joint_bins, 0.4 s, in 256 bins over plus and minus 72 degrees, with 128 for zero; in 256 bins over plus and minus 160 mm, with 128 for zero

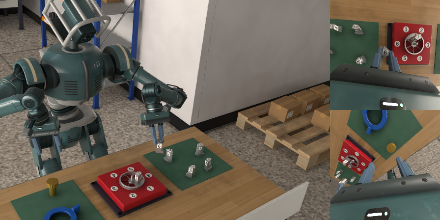R joints 72 65 -48 114 -83 104 -97, 412 -284 211, 11 19 -98, -56 -80 -22, 62. L joints 59 37 -48 118 -128 103 49, 488 146 154, 47 -9 -88, -18 -98 0, 19. Torso joints 401. Base. Camera 1562 -747 1071, -67 57 -48, 60 79 10

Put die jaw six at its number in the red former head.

128 128 128 128 128 128 128 143 149 102 101 104 122 126 155 0 127 128 128 128
